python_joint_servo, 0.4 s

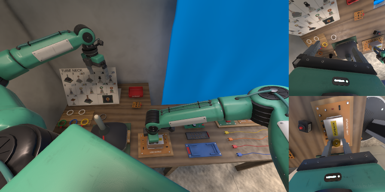R joints 88 -5 -117 105 80 -64 -10, 364 118 100, 0 0 -100, -84 -54 0, 36. L joints 100 85 -90 110 94 -98 25, 468 511 351, 0 0 -100, 0 -100 0, 110. Torso joints 687. Base. Camera 125 40 727, 61 31 -73, 46 -89 0
right.servo_j([1.537, -0.082, -2.051, 1.827, 1.398, -1.118, -0.180])
right.gripper.move(0.036)
left.servo_j([1.740, 1.480, -1.576, 1.915, 1.640, -1.719, 0.440])
left.gripper.move(0.110)
torso.move(0.687)
base.move(0.000, 0.000, 0.000)

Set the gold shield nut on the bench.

right.servo_j([1.475, -0.055, -1.998, 1.822, 1.356, -1.193, 0.772])
left.servo_j([1.739, 1.481, -1.577, 1.916, 1.639, -1.717, 0.440])
torso.move(0.688)
